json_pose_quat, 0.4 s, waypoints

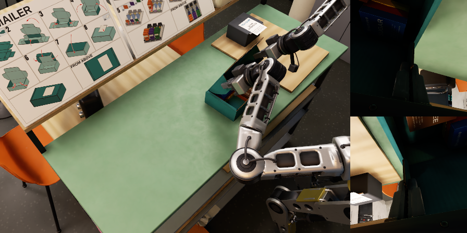R 499 -51 145, 65 -3 -76, 7 100 2, 2. L 505 151 146, 65 0 -76, -2 100 -2, 2. Base. Camera 183 797 925, 38 -44 -81, -76 -65 0
{"right": {"position": [0.499, -0.051, 0.145], "rotation": [0.349, 0.036, 0.937, -0.004], "gripper": 0.002}, "left": {"position": [0.505, 0.151, 0.146], "rotation": [0.349, -0.012, 0.937, -0.006], "gripper": 0.002}, "base": [0.000, 0.000, 0.000]}

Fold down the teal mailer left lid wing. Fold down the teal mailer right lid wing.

{"right": {"position": [0.479, -0.050, 0.122], "rotation": [0.476, 0.038, 0.879, -0.002], "gripper": 0.000}, "left": {"position": [0.486, 0.151, 0.123], "rotation": [0.478, -0.014, 0.878, -0.009], "gripper": 0.000}}
